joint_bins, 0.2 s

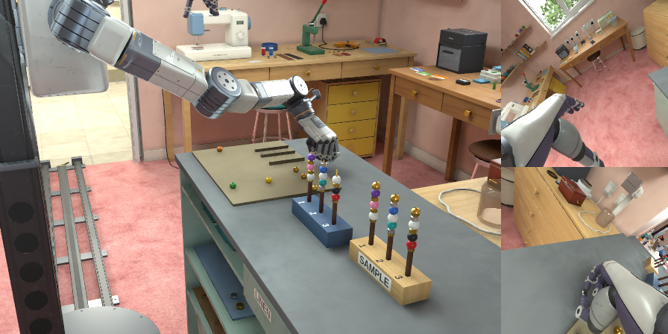R joints 57 1 -58 40 9 -86 97, 701 -142 14, 0 0 -100, 48 -88 0, 2, tips 18 34 106, 19 58 108, 6 44 65, -10 41 58, -21 41 53. L joints 79 74 -51 117 69 -96 52, 500 375 385, 0 0 -100, -96 -29 0, 96, tips 15 12 123, 21 -106 124, 4 -106 125, -13 -107 122, -28 -104 102. Torso joints 761. Base. Camera -22 -1452 591, 33 87 -37, 93 -36 0

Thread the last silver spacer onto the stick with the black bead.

121 154 131 176 133 111 118 0 128 128 128 128 128 128 128 129 128 127 129 127 128 128 128 129 127 128 128 128 127 128 255 128 128 128 128 128 128 128 128 128 128 128 128 128 128 128 128 128 128 128
